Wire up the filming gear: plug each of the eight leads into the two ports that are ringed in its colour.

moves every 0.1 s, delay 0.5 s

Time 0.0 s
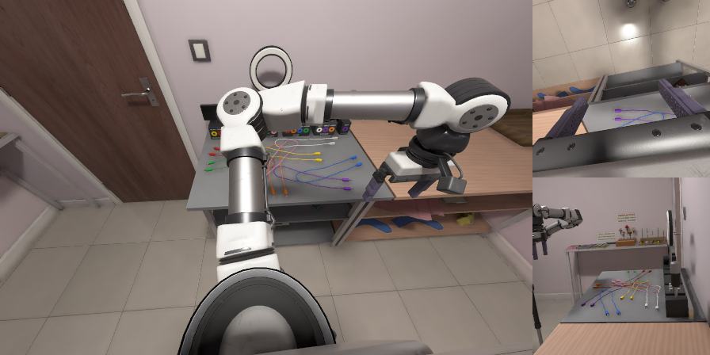C548 R574590315500600500400500492110e487545333

hold
B502498500
B508492500
B517484500
B526476500
B533470500
B539465499
B543461499
B545459499
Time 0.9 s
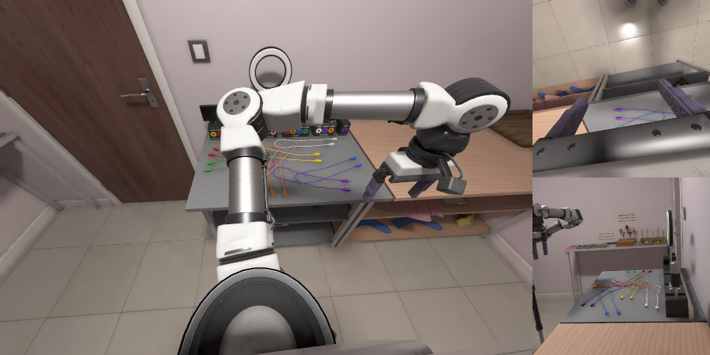C547 R575589315500600500400500492110e486545333

B544459500
B543461500
B539464500
B534468500
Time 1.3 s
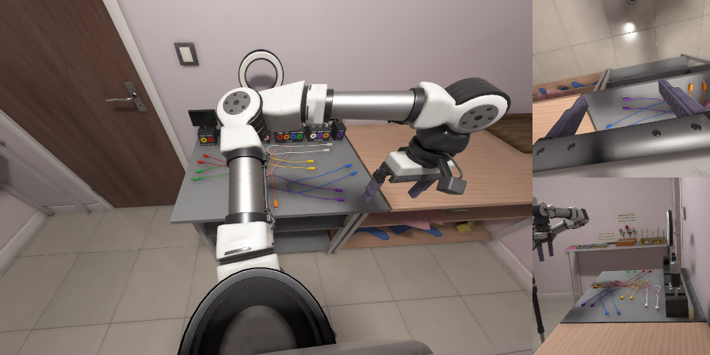C547 R575590315500600500400500492110e487545333

B528474500
B520482500
B511490500
hold
